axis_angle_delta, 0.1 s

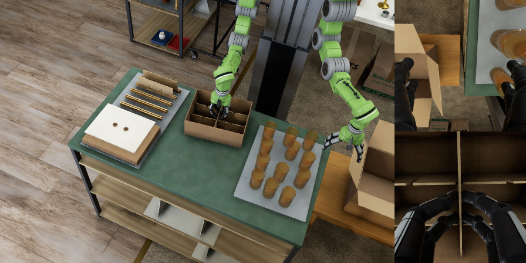R 450 -149 85, 0 0 -100, -15 99 0, 0, tips 18 -7 146, 18 8 146, -18 8 147, -18 -8 147. L 482 425 177, 0 0 -100, 0 -100 0, 126, tips 18 74 147, 18 -74 147, -18 -74 147, -18 74 147. Base. Camera 1588 208 1482, -56 -23 -79, -42 91 3

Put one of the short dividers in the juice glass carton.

right position: 0.0 0.0 -0.9; rotation: 0.14 -0.99 0.09 0.2; thumb: 0.0 0.4 -0.2; index: 0.0 -0.7 -0.3; middle: 0.0 -0.6 -0.2; ring: 0.0 0.6 -0.3
left position: 0.0 0.0 0.0; rotation: -0.26 0.97 0.02 0.1
base: 0.0 0.0 0.0
